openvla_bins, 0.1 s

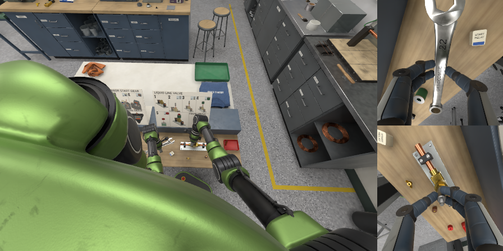R 43 124 960, 0 44 90, 45 -80 39, 5, tips 0 -12 145, 12 8 145, -12 12 146. L -226 162 975, -8 32 94, 42 87 -26, 17, tips 0 17 145, 12 -17 146, -12 -16 146. Base. Head 29 63. Camera 1817, 0 -45 -89

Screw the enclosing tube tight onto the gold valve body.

128 128 128 128 148 165 0 128 128 128 128 128 128 128 128 128 128 128 128 128 128 128 4 128 128 128 128 128 128 128 128 128 128 128 128 128 128
